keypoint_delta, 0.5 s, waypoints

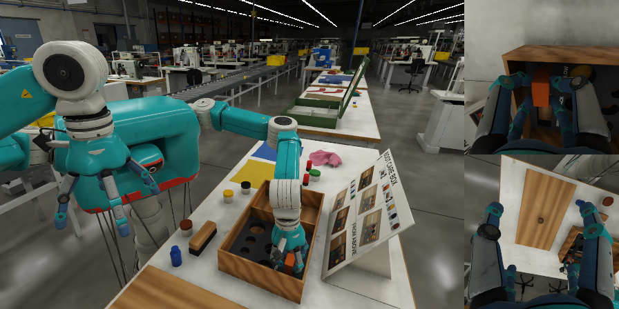R -202 246 324, 0 100 0, 81 0 59, 126, tips 0 -73 123, 72 0 123, 0 72 123, -72 0 123. L 151 536 452, 14 99 -6, -94 11 -33, 30, tips 0 22 122, 23 0 122, 0 -22 122, -23 0 122. Base. Camera 616, 0 43 90, 100 1 0

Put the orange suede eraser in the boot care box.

R499500501501500499501500499 L503509494506499510478504499t500488494i483501493m499516493r518501492 B500500499
